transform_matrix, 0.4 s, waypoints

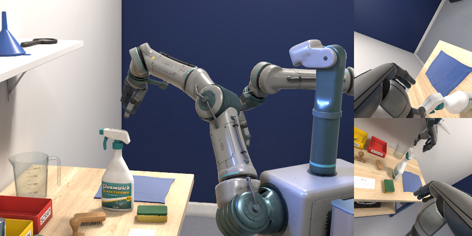R 432 0 1190, 0 0 -100, 95 30 0, 93, tips 15 -10 122, 21 103 119, 4 105 123, -13 105 119, -28 101 98. L 711 195 1229, 24 32 -92, -79 61 1, 53, tips 15 -13 122, 21 -82 123, 4 -82 123, -12 -82 120, -27 -84 106. Camera -936 949 1656, 85 -48 -24, -48 -87 2
right matrix: -0.299 0.954 0.000 0.432 0.954 0.299 0.000 0.000 0.000 0.000 -1.000 1.190; gripper: 0.093; thumb: 0.015 -0.010 0.122; index: 0.021 0.103 0.119; middle: 0.004 0.105 0.123; ring: -0.013 0.105 0.119; little: -0.028 0.101 0.098
left matrix: -0.564 -0.792 0.236 0.711 -0.722 0.611 0.324 0.195 -0.401 0.012 -0.916 1.229; gripper: 0.053; thumb: 0.015 -0.013 0.122; index: 0.021 -0.082 0.123; middle: 0.004 -0.082 0.123; ring: -0.012 -0.082 0.120; little: -0.027 -0.084 0.106

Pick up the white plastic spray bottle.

right matrix: -0.299 0.954 -0.005 0.434 0.954 0.299 0.013 0.001 0.014 -0.001 -1.000 1.190; gripper: 0.089; thumb: 0.015 -0.005 0.122; index: 0.021 0.099 0.120; middle: 0.004 0.100 0.123; ring: -0.013 0.100 0.119; little: -0.028 0.098 0.100
left matrix: -0.563 -0.792 0.237 0.715 -0.723 0.611 0.324 0.202 -0.401 0.011 -0.916 1.215; ring: -0.012 -0.083 0.120
